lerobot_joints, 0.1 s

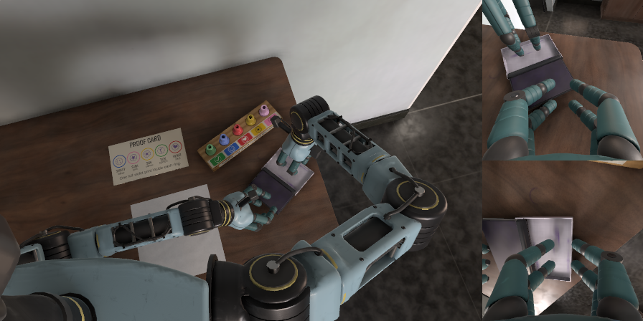R joints 49 60 -77 90 79 -70 71, 423 -316 19, -11 11 -99, 72 -68 -16, 24, tips 19 -19 131, 19 21 132, -19 21 131, -19 -20 131. L joints 22 1 -79 87 12 -46 103, 304 -232 29, 25 -66 -70, -93 -36 1, 20, tips 18 18 131, 19 -18 131, -19 -17 131, -19 18 131. Torso joints 722. Base. Camera 62 -232 998, 36 5 -93, -3 -100 -7
{"right_j1.pos": 49.1, "right_j2.pos": 60.3, "right_j3.pos": -76.5, "right_j4.pos": 90.1, "right_j5.pos": 78.5, "right_j6.pos": -70.4, "right_j7.pos": 71.4, "right_grip.pos": 22, "right_thumb_x.pos": 18.6, "right_thumb_y.pos": -19.5, "right_thumb_z.pos": 131.4, "right_index_x.pos": 18.6, "right_index_y.pos": 20.9, "right_index_z.pos": 131.5, "right_middle_x.pos": -18.6, "right_middle_y.pos": 21.1, "right_middle_z.pos": 131.3, "right_ring_x.pos": -18.6, "right_ring_y.pos": -19.9, "right_ring_z.pos": 131.0, "left_j1.pos": 21.5, "left_j2.pos": 0.8, "left_j3.pos": -79.0, "left_j4.pos": 87.2, "left_j5.pos": 12.1, "left_j6.pos": -46.0, "left_j7.pos": 103.3, "left_grip.pos": 18, "left_thumb_x.pos": 18.2, "left_thumb_y.pos": 17.8, "left_thumb_z.pos": 131.1, "left_index_x.pos": 18.6, "left_index_y.pos": -18.5, "left_index_z.pos": 131.0, "left_middle_x.pos": -18.6, "left_middle_y.pos": -17.0, "left_middle_z.pos": 130.6, "left_ring_x.pos": -18.6, "left_ring_y.pos": 17.6, "left_ring_z.pos": 130.7, "t1.pos": 722.5, "forward.pos": 0.0, "left.pos": 0.0, "turn_left.pos": 0.0}

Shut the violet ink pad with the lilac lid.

{"right_j1.pos": 49.3, "right_j2.pos": 60.3, "right_j3.pos": -76.3, "right_j4.pos": 90.0, "right_j5.pos": 79.7, "right_j6.pos": -71.4, "right_j7.pos": 71.0, "right_grip.pos": 21, "right_thumb_x.pos": 18.6, "right_thumb_y.pos": -19.5, "right_thumb_z.pos": 131.3, "right_index_x.pos": 18.6, "right_index_y.pos": 19.9, "right_index_z.pos": 130.5, "right_middle_x.pos": -18.6, "right_middle_y.pos": 20.4, "right_middle_z.pos": 131.1, "right_ring_x.pos": -18.6, "right_ring_y.pos": -20.0, "right_ring_z.pos": 130.9, "left_j1.pos": 21.6, "left_j2.pos": 0.8, "left_j3.pos": -79.0, "left_j4.pos": 87.2, "left_j5.pos": 12.1, "left_j6.pos": -46.0, "left_j7.pos": 103.2, "left_grip.pos": 18, "left_thumb_x.pos": 18.2, "left_thumb_y.pos": 18.0, "left_thumb_z.pos": 131.2, "left_index_x.pos": 18.6, "left_index_y.pos": -18.5, "left_index_z.pos": 130.7, "left_middle_x.pos": -18.6, "left_middle_y.pos": -18.1, "left_middle_z.pos": 131.0, "left_ring_x.pos": -18.6, "left_ring_y.pos": 18.0, "left_ring_z.pos": 130.8, "t1.pos": 722.4, "forward.pos": 0.0, "left.pos": 0.0, "turn_left.pos": 0.0}
